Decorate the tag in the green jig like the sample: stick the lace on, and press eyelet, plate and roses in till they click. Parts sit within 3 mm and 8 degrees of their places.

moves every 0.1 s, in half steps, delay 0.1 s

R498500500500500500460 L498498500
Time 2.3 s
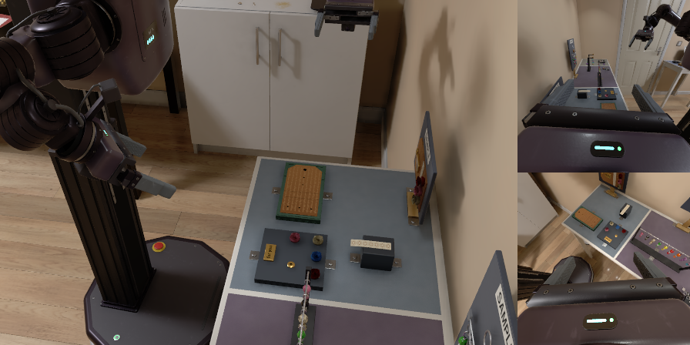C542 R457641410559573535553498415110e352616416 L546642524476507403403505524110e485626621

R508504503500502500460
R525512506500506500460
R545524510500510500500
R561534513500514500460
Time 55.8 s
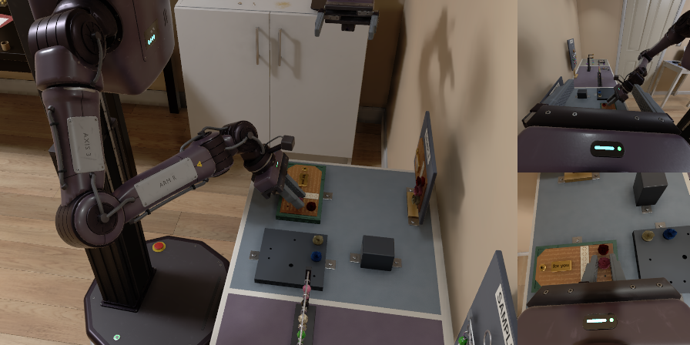C542 R522714463563577490484500401021e426661402 L546642524476507403403505524110e485626621

R498506500e502504502
R498506498500500498500e502502502
R498506498e500502502
R496506500e500502502
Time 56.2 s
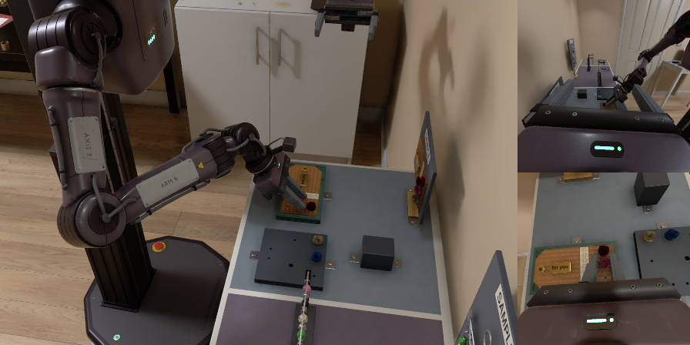C542 R522715463564577490484500401021e427662402 L546642524476507403403505524110e485626621

R498504500e502502502
R498502500
hold
hold
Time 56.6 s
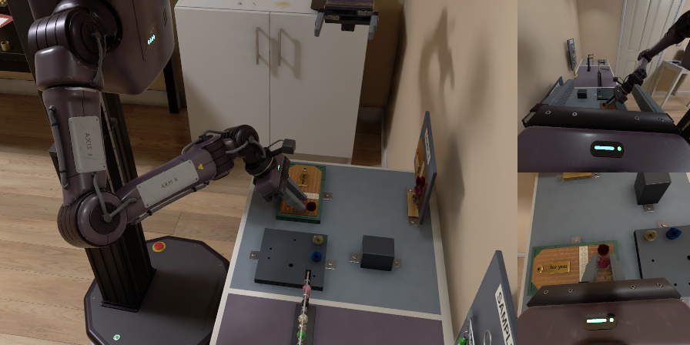C542 R522716463564576490484500401021e427661402 L546642524476507403403505524110e485626621

R496504498
R496510498
R496514498
R496516498
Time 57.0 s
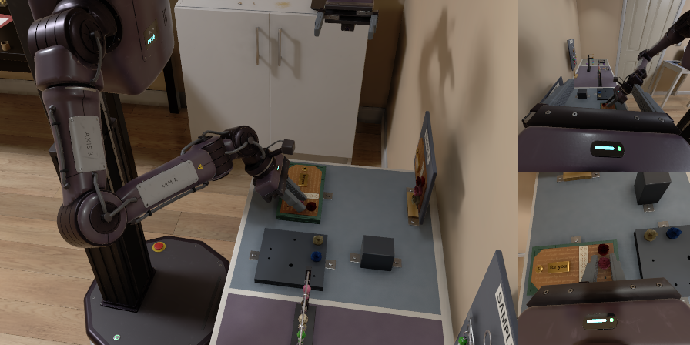C542 R522716463564576490484500401021e427661402 L545642525476507403403505524110e485626621

R496516498500500502500
R496514498
R496508498
R498502500
hold
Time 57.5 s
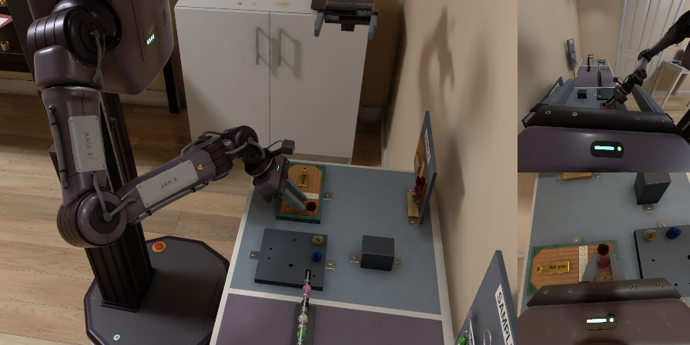C542 R522716463564576490484500401021e427661402 L546642524476507403403505524110e485626621

R498500500
hold
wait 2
R496500500500500500510
R496500500500500500507
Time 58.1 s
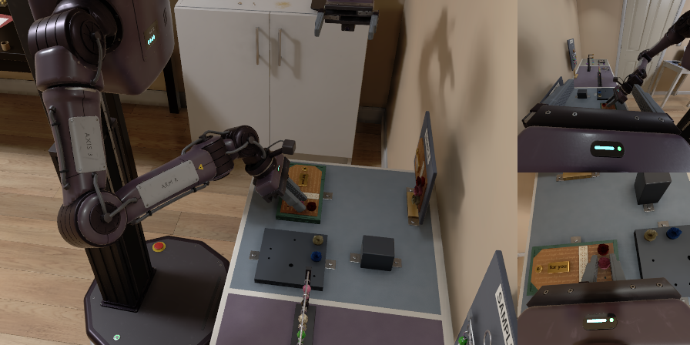C542 R522716463564576490484500401021e427661402 L546642524476507403403505524110e485626621

hold
hold
hold
hold
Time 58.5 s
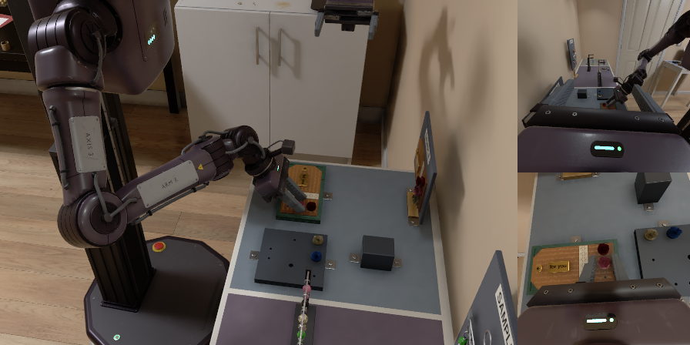C542 R522717463564576490484500401028e427661402 L546642524476507403403505524110e485626621

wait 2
R498488498500500500505
R500476496
R505474484
R509478467
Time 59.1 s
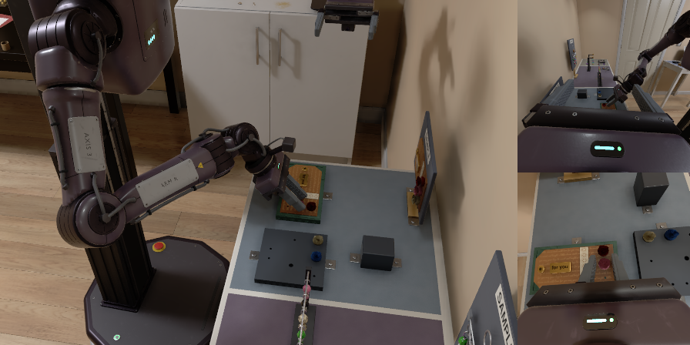C542 R522714463564576490484500401028e427661402 L546642524476507403403505524110e485626621

R514482449
R518488432
R520496426
R520502432
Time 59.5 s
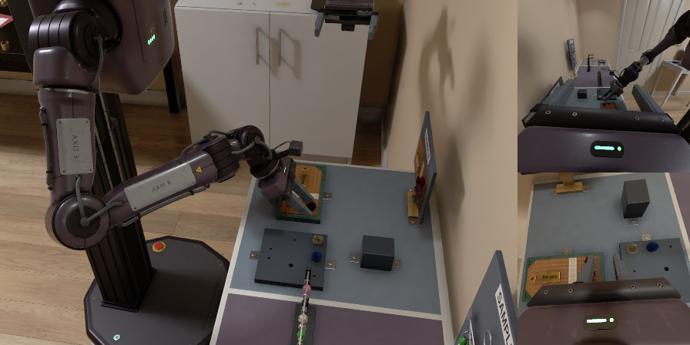C542 R526710452564576490484500401033e420662402 L546642525476507403403505524110e485626621

R517506444
R512504457e494500501
R505504471
R501502486
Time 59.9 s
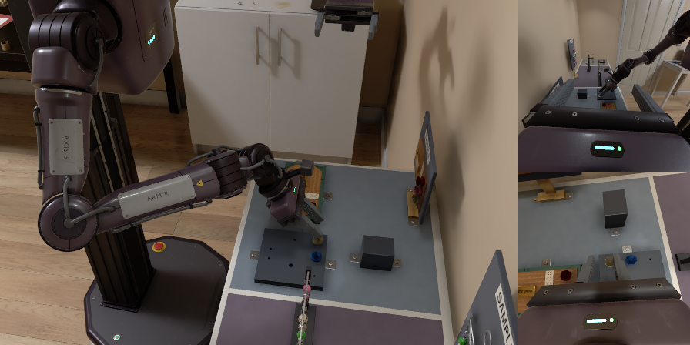C542 R530711439564576490484500401033e417662401 L546642524476507403403505524110e485626621

R501500492
R502500496
hold
hold
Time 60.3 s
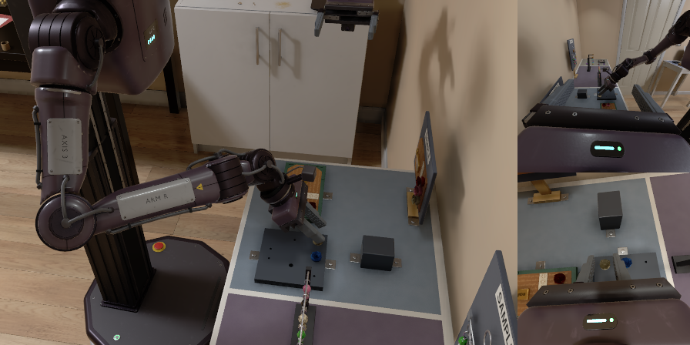C542 R531712437564576490484500401033e417661401 L546642524476507403403505524110e485626621

hold
R498514498
R498528498
R498524498
R498514498
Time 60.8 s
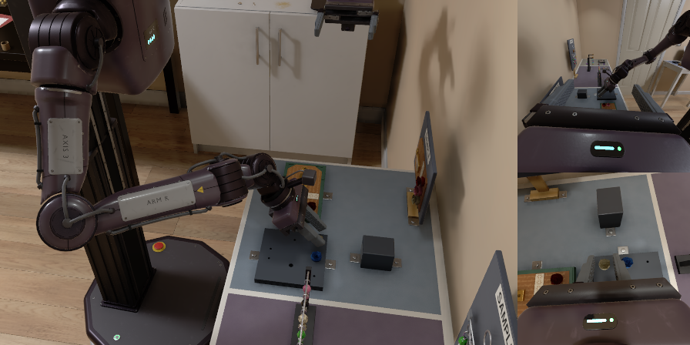C542 R531715437564576490484500401033e417661401 L546642524476507403403505524110e485626621

R496506500
hold
hold
R498500498500500500467
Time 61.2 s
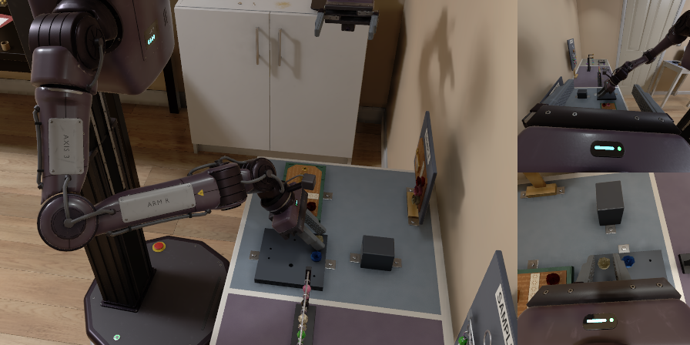C542 R531717437564576490484500401033e417661401 L546642524476507403403505524110e485626621

hold
R498498500
hold
hold
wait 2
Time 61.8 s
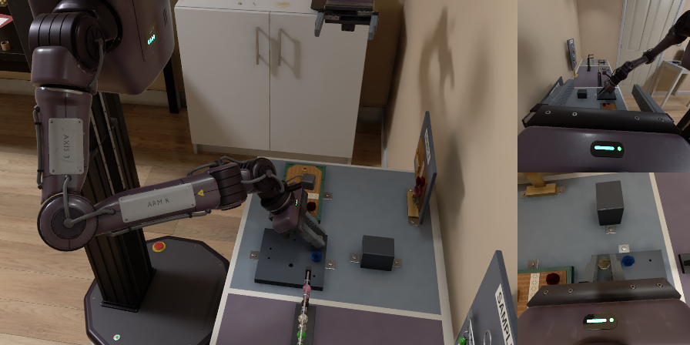C542 R531717437564576490484500401021e417661401 L546642524476507403403505524110e485626621

hold
R498490498
R496480500
R489478513
R478480526
R466484541
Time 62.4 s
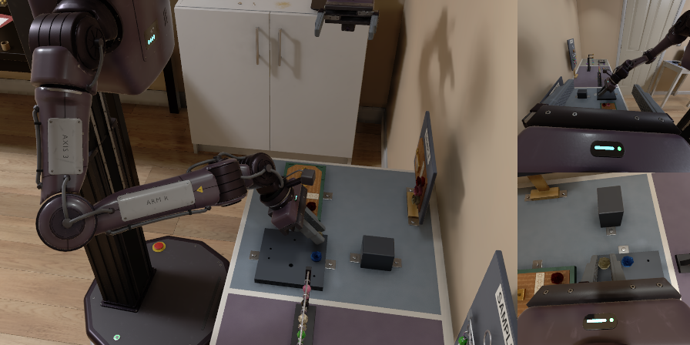C542 R530714438564576490484500401021e417661401 L546642524476507403403505524110e485626621

R458490552
R453496560
R452498565
R453500562
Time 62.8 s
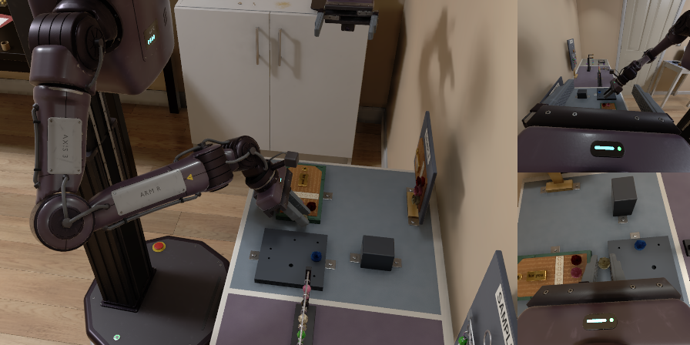C542 R522712449564577490484500401021e416660400 L546642524476507403403505524110e485626621

R457504554e532494493
R466506543e532496497
R473506535e532496499
R480506522e524498502
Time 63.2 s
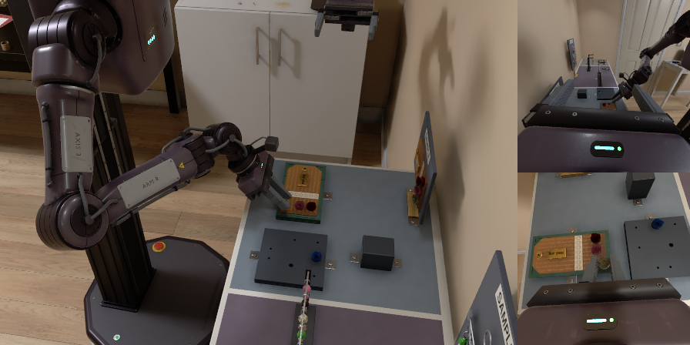C542 R513712461564576490484500401021e422657398 L546642524476507403403505524110e485626621

R487506513
R493502507
R494500503
hold
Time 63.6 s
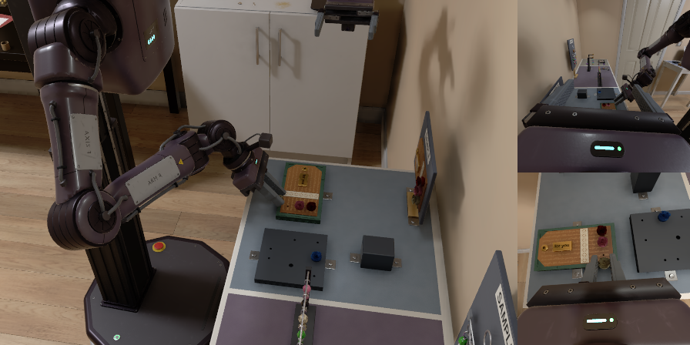C542 R510713465564576490484500401021e426657398 L546642524476507403403505524110e485626621

hold
hold
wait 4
R506500499
R516500499
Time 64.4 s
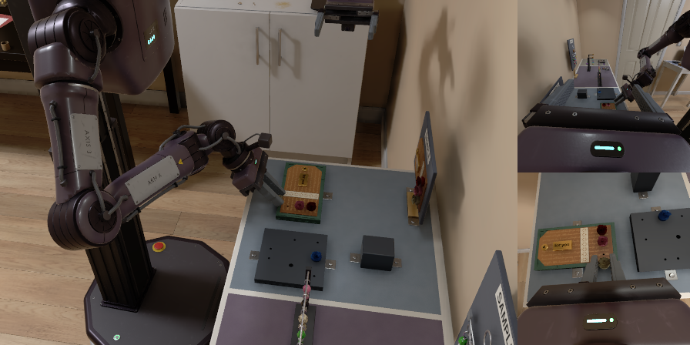C542 R511714465564576490484500401021e426657398 L546642524476507403403505524110e485626621

R518502498
R518502496
R512500497
R506498497
